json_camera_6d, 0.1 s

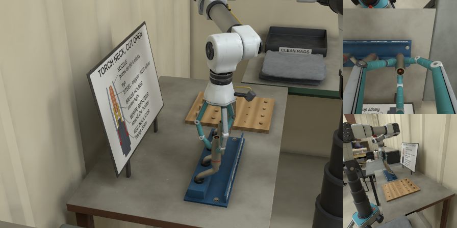R 128 91 1281, 0 88 48, -72 33 -61, 20, tips 0 -15 198, 15 9 198, -14 9 199. Base. Camera 869, -2 -88 -48
{"arm": {"position": [0.128, 0.091, 1.281], "rotation": [0.696, 0.347, -0.629, -0.718, 0.331, -0.612], "gripper": 0.020, "thumb": [0.000, -0.015, 0.198], "index": [0.015, 0.009, 0.198], "middle": [-0.014, 0.009, 0.199]}, "base": [0.000, 0.000, 0.000]}

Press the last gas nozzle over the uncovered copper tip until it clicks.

{"arm": {"position": [0.128, 0.099, 1.286], "rotation": [0.695, 0.347, -0.629, -0.719, 0.334, -0.610], "gripper": 0.051, "thumb": [0.000, 0.020, 0.183], "index": [-0.031, -0.018, 0.171], "middle": [0.032, -0.019, 0.170]}, "base": [0.000, 0.000, 0.000]}
